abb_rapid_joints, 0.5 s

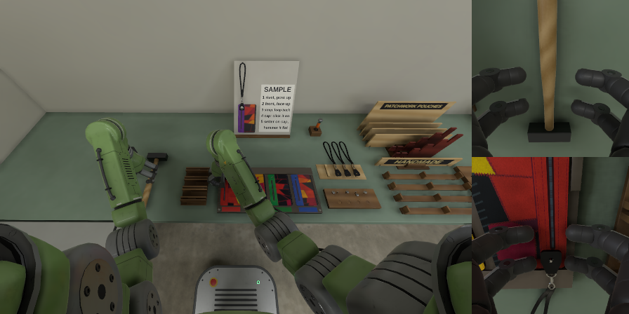R joints -32 13 22 77 119 149 61, 475 45 836, 0 0 -100, 1 100 0, 29, tips 18 -23 130, 18 22 130, -18 22 131, -18 -23 131. L joints 23 -9 59 67 106 163 -10, 459 362 892, -1 1 -100, 4 100 1, 45, tips 18 31 131, 18 -31 131, -18 -30 130, -18 31 130. Torso joints 695. Base. Head 0 54. Camera 106 2 1531, 58 0 -81, 0 -100 0
T_ROB_R: MoveAbsJ [-31.6,13.5,22.5,77.1,119.1,148.8,61.2], vmax, fine, tool0;
T_ROB_R: g_MoveTo 28.9;
T_ROB_R: Set_thumb [18.4,-22.5,130.4];
T_ROB_R: Set_index [18.4,22.4,130.2];
T_ROB_R: Set_middle [-18.4,22.4,130.6];
T_ROB_R: Set_ring [-18.4,-22.9,130.9];
T_ROB_L: MoveAbsJ [23.1,-9.1,59.5,67.1,105.5,163.4,-9.5], vmax, fine, tool0;
T_ROB_L: g_MoveTo 45.4;
T_ROB_L: Set_thumb [18.4,30.7,130.6];
T_ROB_L: Set_index [18.4,-30.7,130.7];
T_ROB_L: Set_middle [-18.4,-30.3,130.3];
T_ROB_L: Set_ring [-18.4,30.5,130.2];
Set_torso [694.6];
Set_base [0.0,0.0,0.0];
Set_head [0.1,54.4];

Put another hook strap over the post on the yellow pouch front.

T_ROB_R: MoveAbsJ [-25.5,2.8,42.2,73.2,105.4,164.2,41.5], vmax, fine, tool0;
T_ROB_R: g_MoveTo 28.7;
T_ROB_R: Set_thumb [18.4,-22.0,130.5];
T_ROB_R: Set_index [18.4,22.7,130.3];
T_ROB_R: Set_middle [-18.4,22.7,130.7];
T_ROB_R: Set_ring [-18.4,-21.9,130.9];
T_ROB_L: MoveAbsJ [23.0,-9.1,59.6,67.1,105.4,163.5,-9.5], vmax, fine, tool0;
T_ROB_L: g_MoveTo 45.7;
T_ROB_L: Set_thumb [18.4,30.7,130.5];
T_ROB_L: Set_index [18.4,-31.5,130.4];
T_ROB_L: Set_middle [-18.4,-31.2,130.0];
T_ROB_L: Set_ring [-18.4,31.6,130.0];
